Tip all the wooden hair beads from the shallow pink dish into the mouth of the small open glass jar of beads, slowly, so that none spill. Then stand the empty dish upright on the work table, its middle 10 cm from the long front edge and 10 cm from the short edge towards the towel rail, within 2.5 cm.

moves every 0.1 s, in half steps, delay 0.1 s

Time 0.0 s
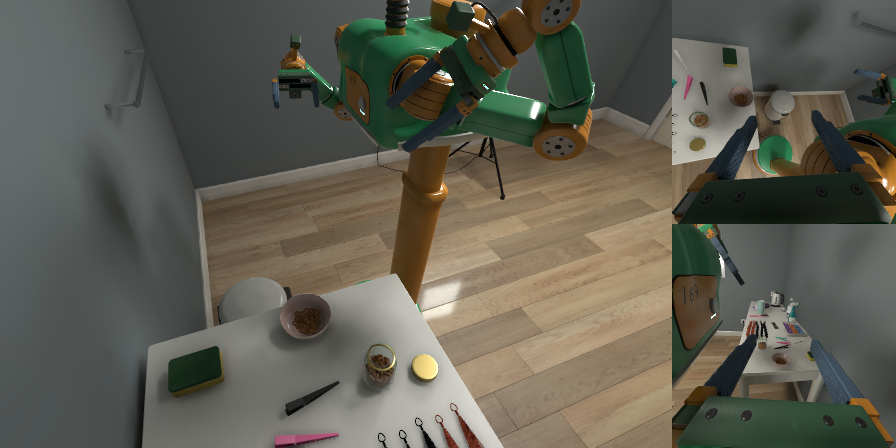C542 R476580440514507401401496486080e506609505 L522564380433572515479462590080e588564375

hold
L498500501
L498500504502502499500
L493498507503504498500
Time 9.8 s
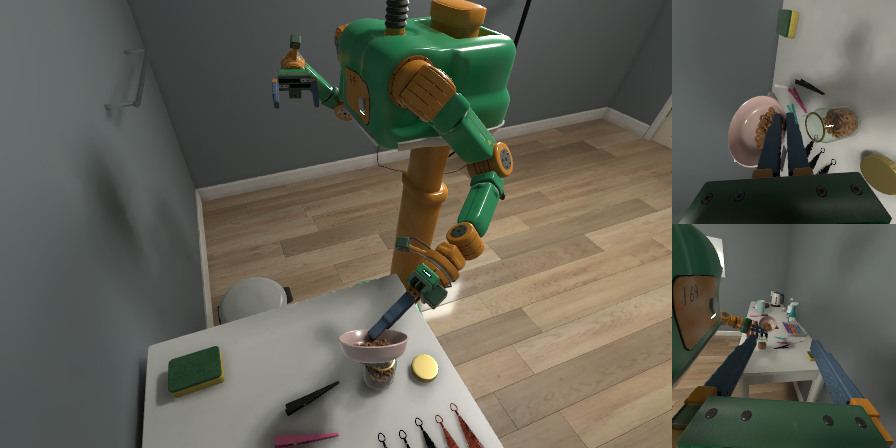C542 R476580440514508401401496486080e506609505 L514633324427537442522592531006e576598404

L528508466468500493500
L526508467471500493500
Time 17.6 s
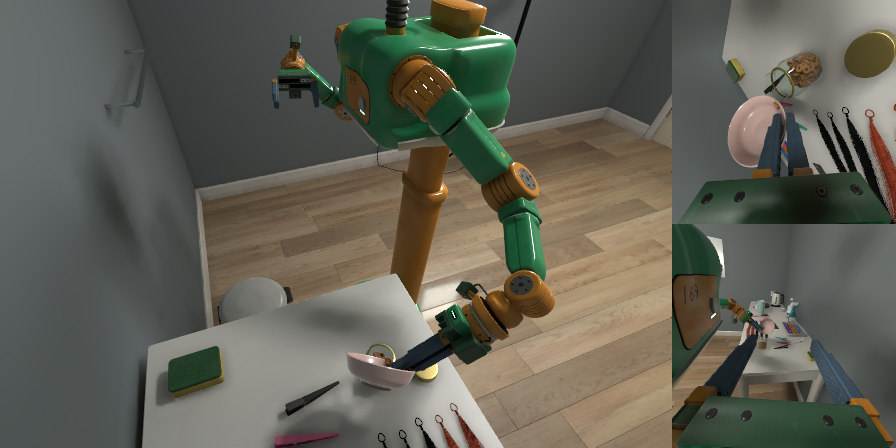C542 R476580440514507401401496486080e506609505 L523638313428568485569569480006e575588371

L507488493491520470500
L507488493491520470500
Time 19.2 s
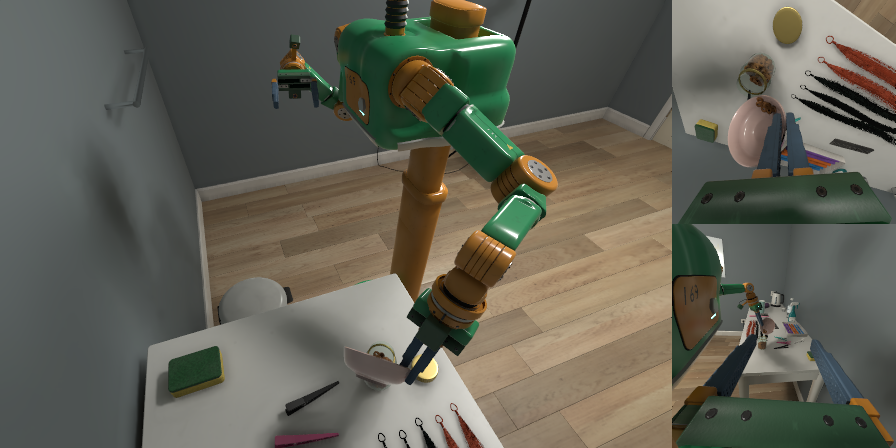C542 R476580440514508401401496486080e506609505 L524632309463591480574516435006e574581363

L496506512489500534500
L495506511489500534500
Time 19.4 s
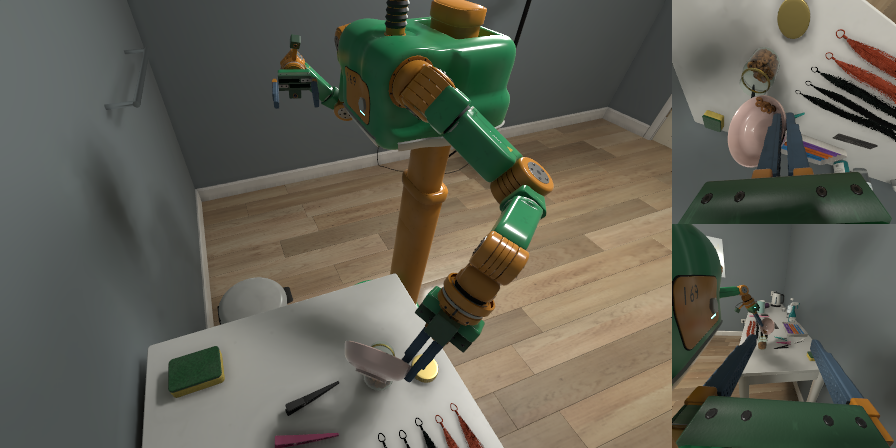C542 R476580440514508401401496486080e506609505 L524633310452585477572523434006e576586369

L495506511491502533500
L497502507495502521500
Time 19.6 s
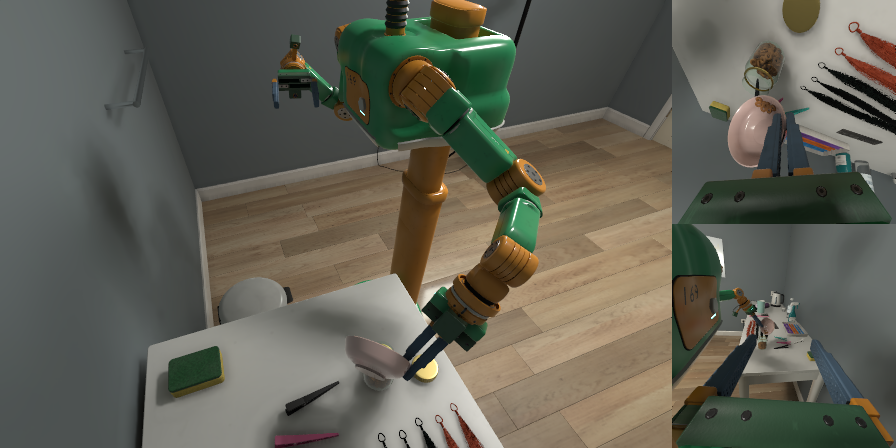C542 R476580440514508401401496486080e506609505 L523633311442577475568529433006e576590374

hold
hold
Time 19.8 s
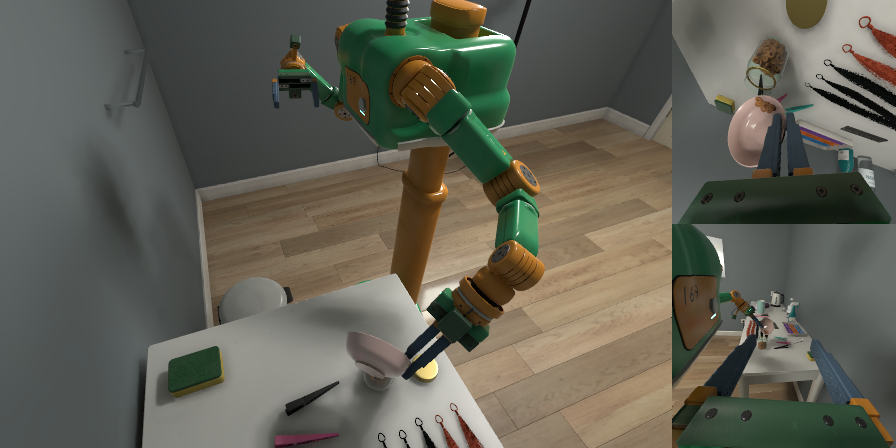C542 R476580440514508401401496486080e506609505 L523633311439575474567531433006e576590375

L499500503
hold
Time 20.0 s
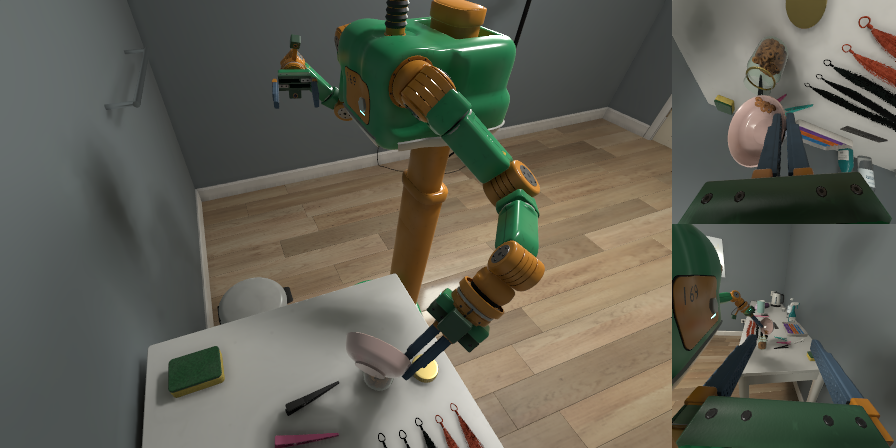C542 R476580440514508401401496486080e506609505 L523634311440575474567531433006e576590375

hold
L499498506
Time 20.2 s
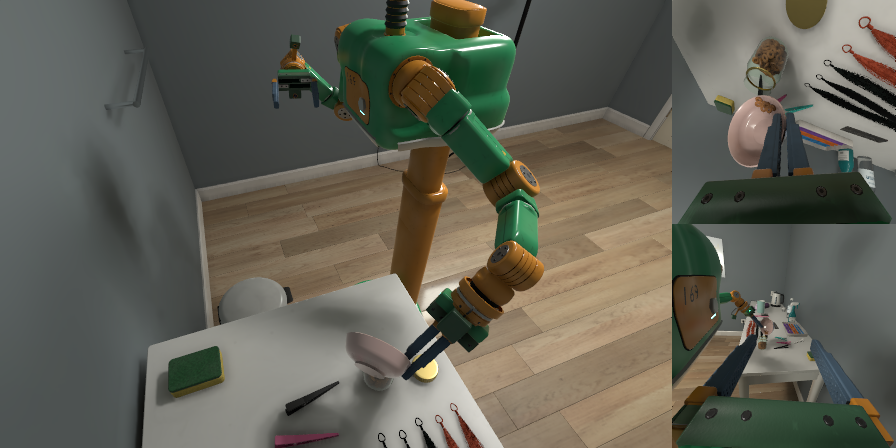C542 R476580440514508401401496486080e506609505 L523634311440575474567531433006e576590375

hold
hold
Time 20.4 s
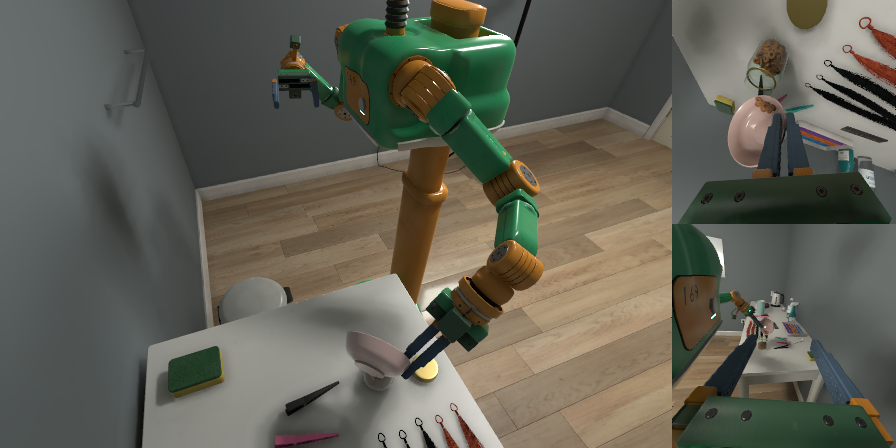C542 R476580440514508401401496486080e506609505 L523634312440576474567530433006e576590375

L501498502499500503500
hold
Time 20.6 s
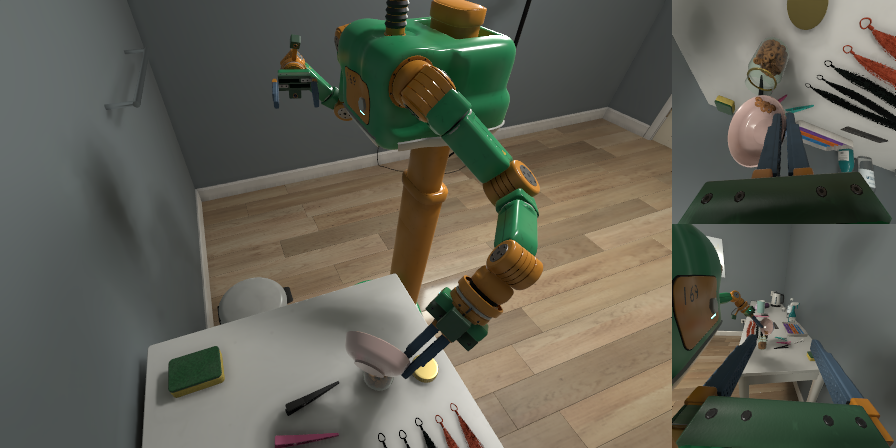C542 R476580440514508401401496486080e506609505 L523634312439575474567531433006e576591375

L501498504495500503500
L500498507488500508500
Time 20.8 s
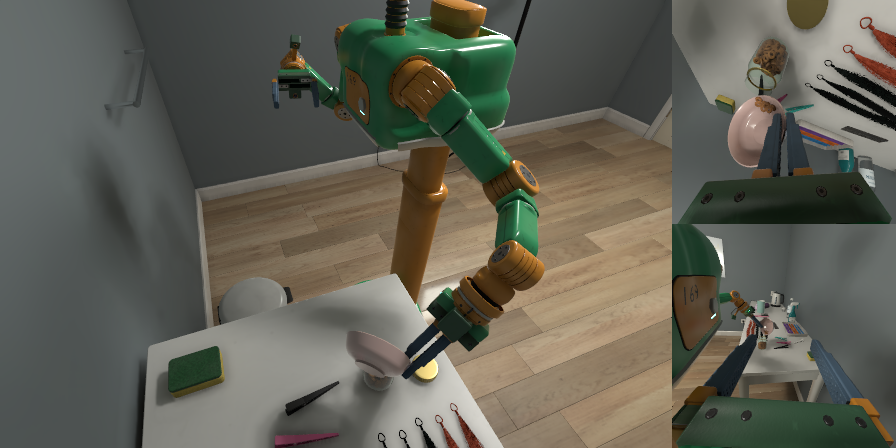C542 R476580440514508401401496486080e506609505 L523634312439574473567531432006e576591376

L504496509484500511500
L505496511484500511500
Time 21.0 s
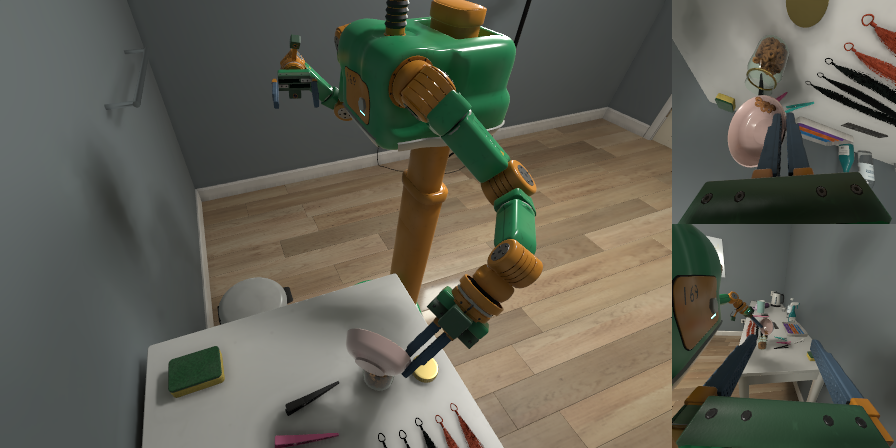C542 R476580440514508401401496486080e506609505 L523633312436570469566529431006e577593380

L504496509482500510500
L503498508484500509500
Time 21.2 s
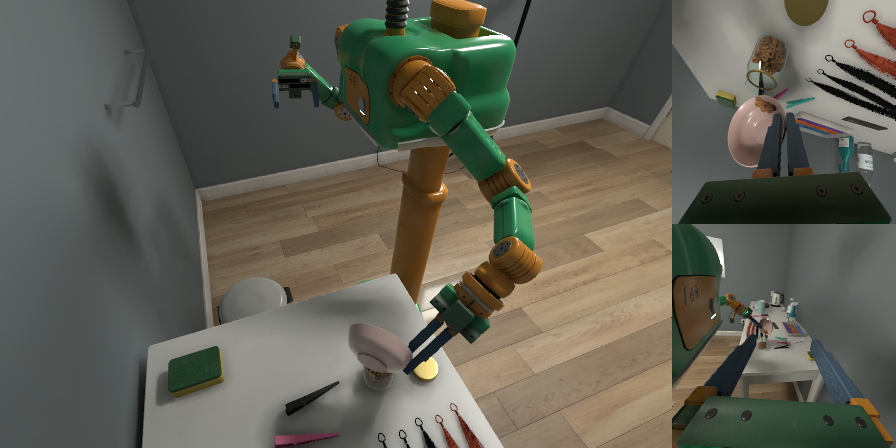C542 R476580440514508401401496486080e506609505 L524633313433566464565527429006e577595384

L501498509486500507500
L500498507488500508500
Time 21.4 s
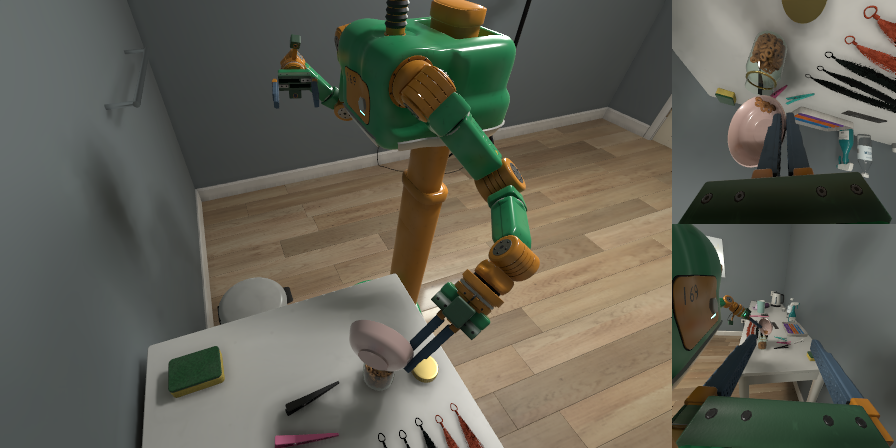C542 R476580440514508401401496486080e506609505 L524633314432562461564525427006e576596387

L502496506488502508500
L502496506487502506500
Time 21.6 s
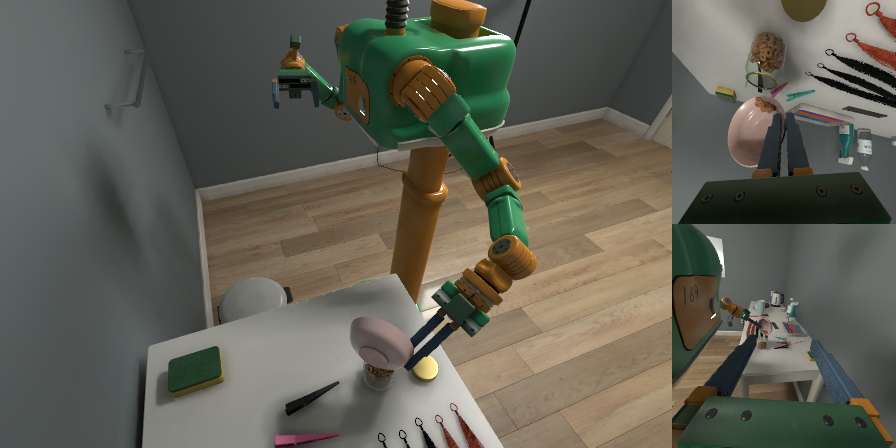C542 R476580440514508401401496486080e506609505 L524633314430558459563524426006e576598389

L502498506487500506500
L502498506487498506500
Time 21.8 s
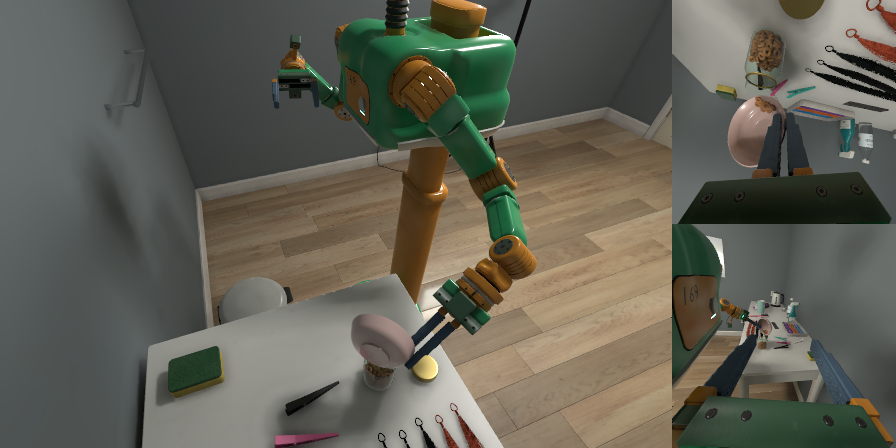C542 R476580440514508401401496486080e506609505 L525633315429555456562522425006e575599391

L502498506487500506500
L502498506487500506500
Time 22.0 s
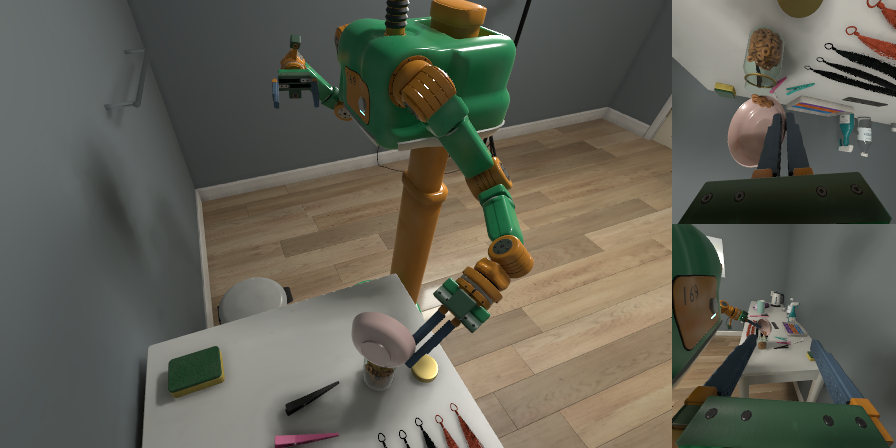C542 R476580440514508401401496486080e506609505 L525632315428551453562519424006e574600393

L502498506487500506500
L502500506487500506500
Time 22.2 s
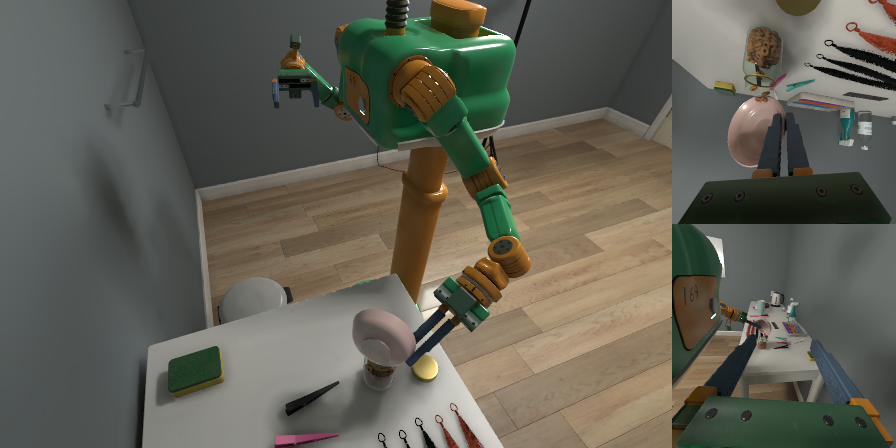C542 R476580440514508401401496486080e506609505 L525632316426547451562517423006e573601395

L501498504487500506500
L503498505486500507500
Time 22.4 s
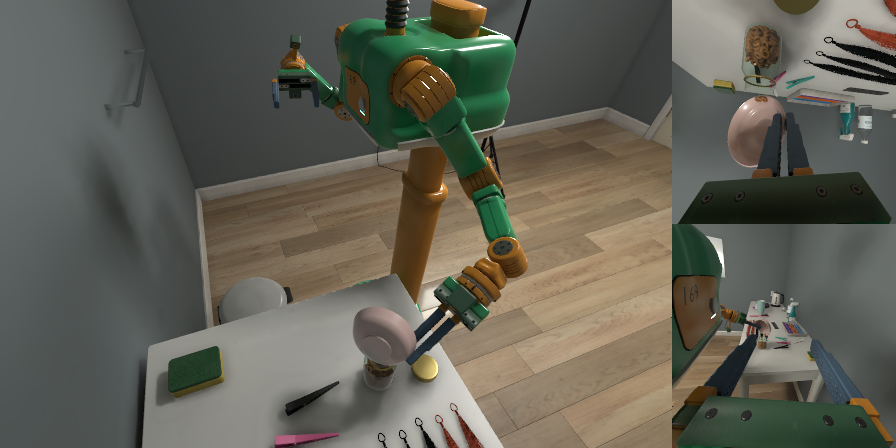C542 R476580440514508401401496486080e506609505 L525632316425543449561515423006e571602397

L502500506486500507500
L503500508484500509500
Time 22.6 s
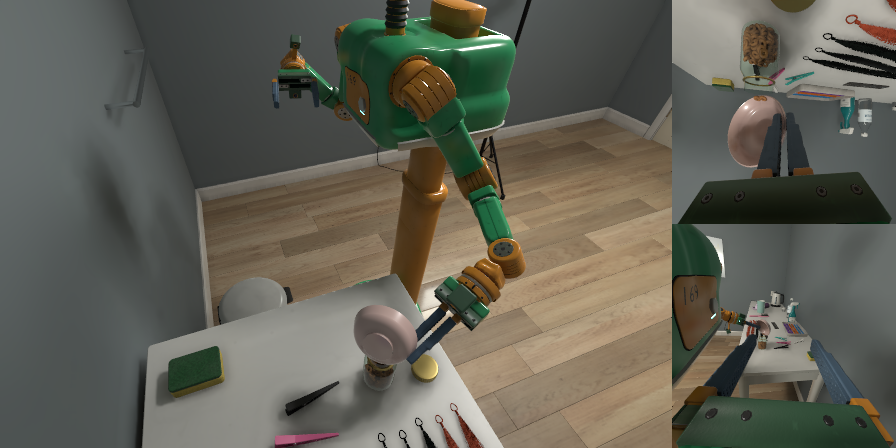C542 R476580440514508401401496486080e506609505 L525632317424538447561512422006e569604399

L503500508482500510500
L503500508481500511500
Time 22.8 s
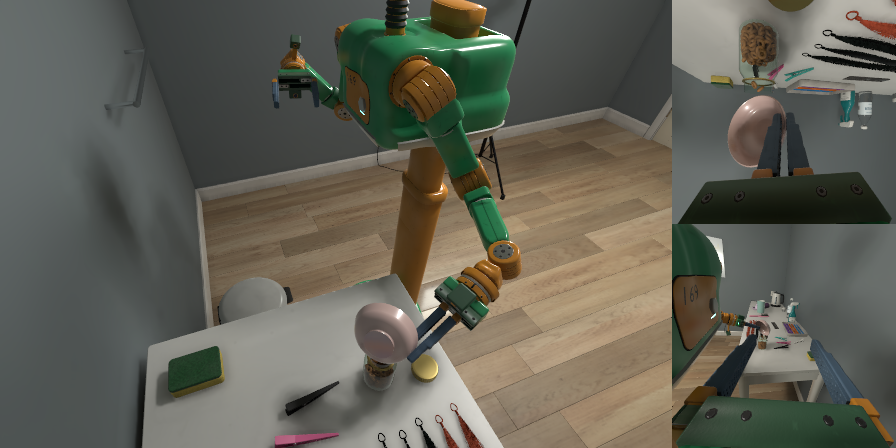C542 R476580440514508401401496486080e506609505 L526632317423531445561509421006e567605400

L502500506481500511500
L503500508481500508500
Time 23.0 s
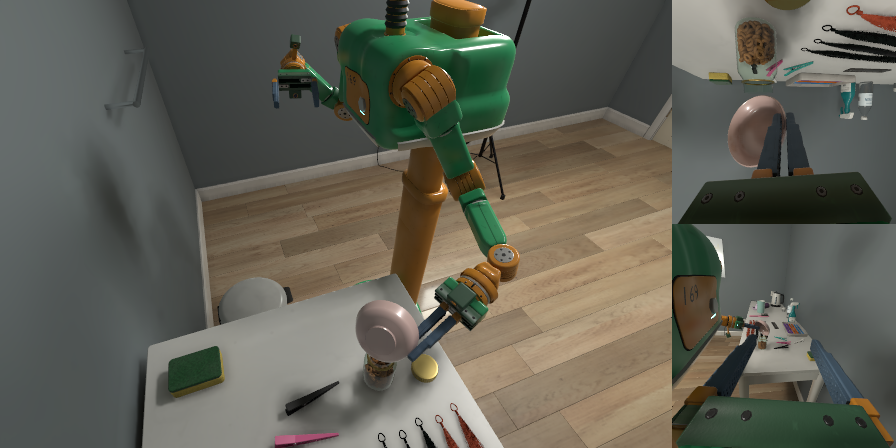C542 R476580440514508401401496486080e506609505 L526632318422524442560506420006e565606401

L502500506486500507500
hold
